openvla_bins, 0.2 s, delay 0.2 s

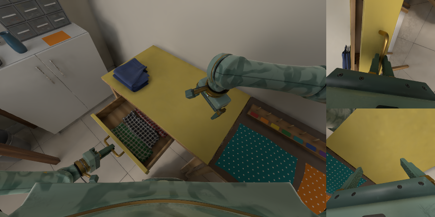R 172 -15 497, 7 38 92, -45 -81 37, 108. L -256 196 604, 58 -35 73, -29 75 59, 11. Base. Head 0 58. Camera 1307, 0 -53 -85

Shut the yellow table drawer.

128 128 128 128 128 128 249 138 118 134 128 128 128 0 128 128 128 128 128
